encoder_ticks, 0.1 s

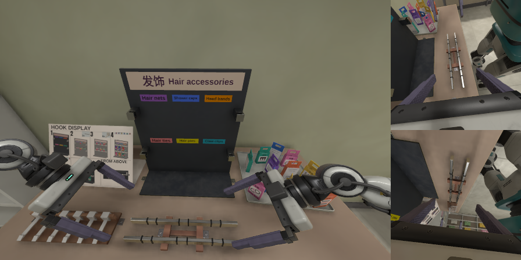R joints 79 71 -93 127 -64 44 -52, 346 -97 177, 0 76 -66, -100 0 0, 128. L joints 93 87 -99 122 -59 65 -63, 344 233 190, 0 -62 -79, -100 0 0, 128. Torso joints 356. Base. Head 2 33. Camera 159 4 585, 84 3 -55, 4 -100 0
2945,2858,989,3489,1319,2546,1455,128,3108,3033,926,3436,1374,2786,1326,128,356,0,0,2048,2073,2424

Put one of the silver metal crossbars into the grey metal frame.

2943,2860,989,3490,1320,2546,1453,128,3108,3030,926,3435,1373,2787,1328,128,356,0,0,2062,2073,2424
